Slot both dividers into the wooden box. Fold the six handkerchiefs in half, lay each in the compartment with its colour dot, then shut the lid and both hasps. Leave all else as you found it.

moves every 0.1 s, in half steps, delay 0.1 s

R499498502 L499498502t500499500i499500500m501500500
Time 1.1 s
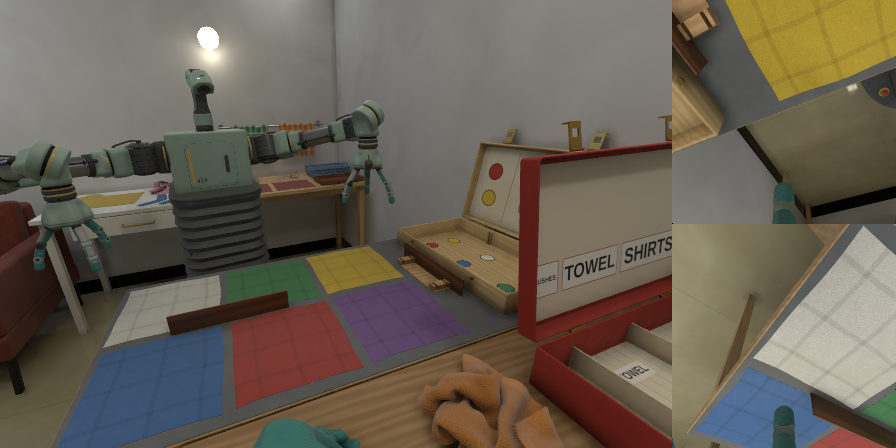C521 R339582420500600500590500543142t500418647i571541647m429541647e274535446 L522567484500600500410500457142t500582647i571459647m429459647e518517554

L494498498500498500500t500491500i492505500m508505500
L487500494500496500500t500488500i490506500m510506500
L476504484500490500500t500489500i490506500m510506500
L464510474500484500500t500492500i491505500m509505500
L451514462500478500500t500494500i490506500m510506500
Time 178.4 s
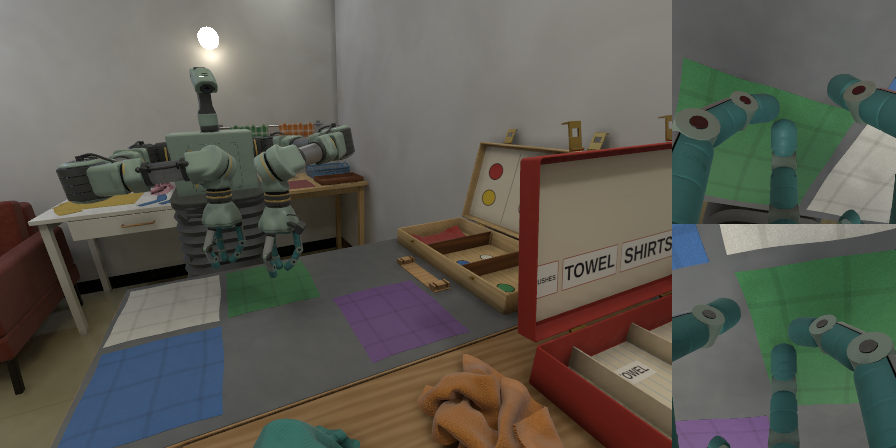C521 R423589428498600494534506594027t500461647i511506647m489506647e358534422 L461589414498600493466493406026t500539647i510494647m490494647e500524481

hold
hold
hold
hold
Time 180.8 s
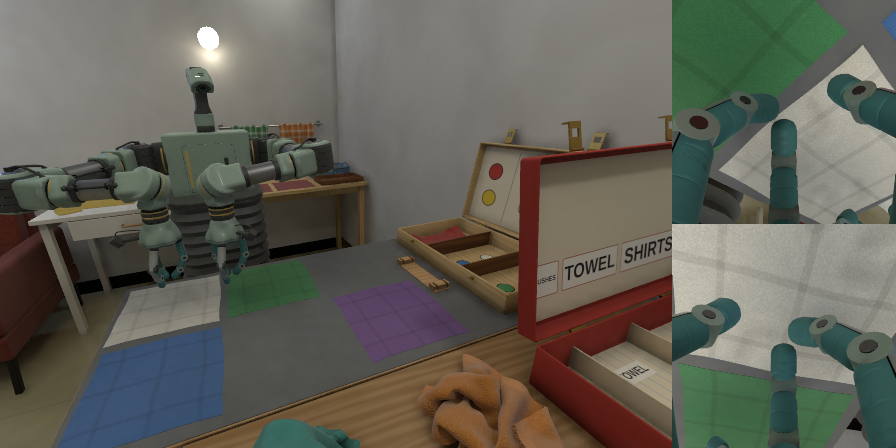C521 R383601427499600499491501600027t500461647i511506647m489506647e314539421 L423601430500600498510498400026t500539647i510494647m490494647e482533468

R429522501502478499500 L422522535502478501500
R426522502504478499500 L418522535502478501500
R424524502504478501500 L415524537502478501500
R429526501502478501500 L420526536502478501500
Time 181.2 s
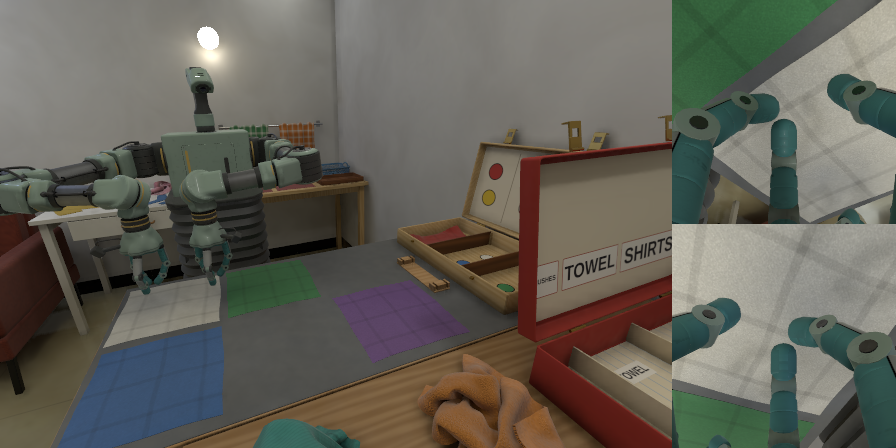C521 R372605427500600500479500598027t500461647i511506647m489506647e304540424 L411605436500600500521500402026t500539647i510494647m490494647e476537465

R443530501502478501500 L435530528504478501500
R460536502502480501500 L454536521502480501500
R480542502502486501500 L476544511502486501500
R493548502 L491550508
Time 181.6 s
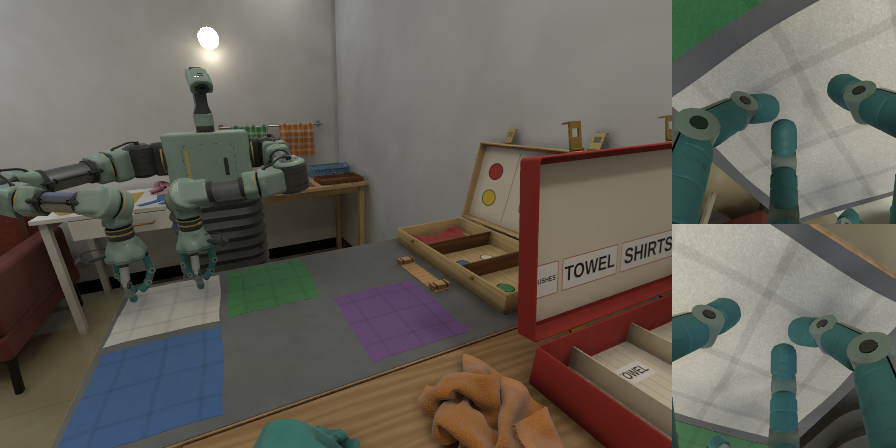C521 R362611427500600502467498594027t500461647i511506647m489506647e293542429 L400611440500600501533501406026t500539647i510494647m490494647e467543462

R499544504 L499544504
R501534502 L501534502
R501522502 L501522502
R501516502 L501516502
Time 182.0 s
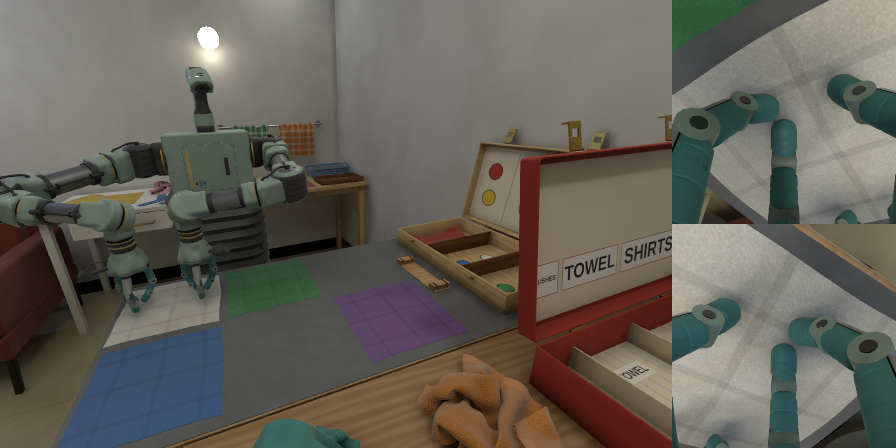C521 R361618427499600502465498594027t500461647i511506647m489506647e293546429 L399618440500600502535502406026t500539647i510494647m490494647e465549462

R501512502 L501512502
R499510502 L501510502
L501506502
hold
